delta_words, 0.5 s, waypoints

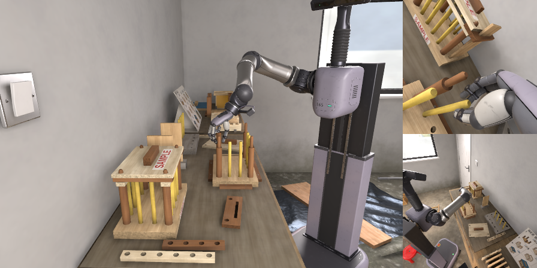R 63 309 962, -1 100 4, -98 0 -21, 16, tips 13 25 105, 20 53 105, 5 54 106, -8 34 55. Base. Camera 483, -1 28 96, 100 2 0

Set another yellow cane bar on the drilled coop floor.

R left 8 up 39 away 16 tipaway 0 open 4t500498500i500503500m500502500r500500500 B500500500
